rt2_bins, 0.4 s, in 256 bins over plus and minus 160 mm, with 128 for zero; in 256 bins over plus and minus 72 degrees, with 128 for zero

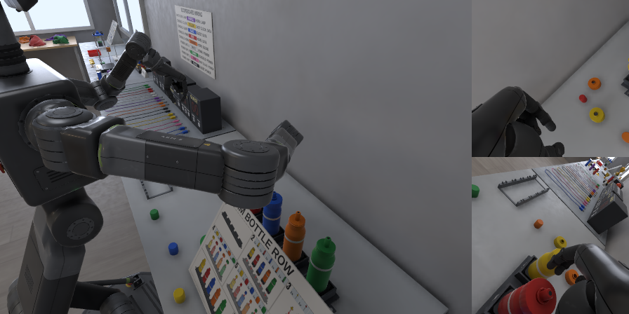R 459 -275 184, 2 1 -100, 8 100 1, 76, tips 15 2 124, 23 93 126, 6 92 126, -10 40 65, -21 39 59. L 452 117 351, 0 0 -100, -91 42 0, 8, tips 15 -30 125, 15 -63 126, 6 -43 75, -10 -40 66, -22 -39 59. Base. Camera -64 -742 732, 57 60 -56, 72 -69 -1

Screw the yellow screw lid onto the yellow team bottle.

0 127 172 162 153 102 113 43 128 128 128 128 128 128 128 128 128 128 128 128 128 128 128 128 128 128 128 128 128 234 128 128 128 128 128 128 128 128 128 128 128 128 128 128 128 128 128 128
